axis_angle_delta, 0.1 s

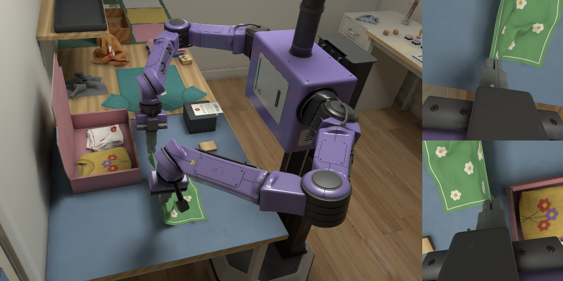R 500 -22 135, 8 29 -95, 100 -2 8, 2. L 504 185 136, 7 -30 -95, -100 2 -8, 1. Base. Camera 631 825 896, -28 -71 -64, -95 31 7

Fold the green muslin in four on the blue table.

right position: -0.4 -0.1 0.0; rotation: -0.84 -0.54 -0.06 1.1; gripper: 0.0
left position: -0.4 0.0 0.0; rotation: 0.64 -0.72 0.28 0.9; gripper: 0.0
base: 0.0 0.0 0.0
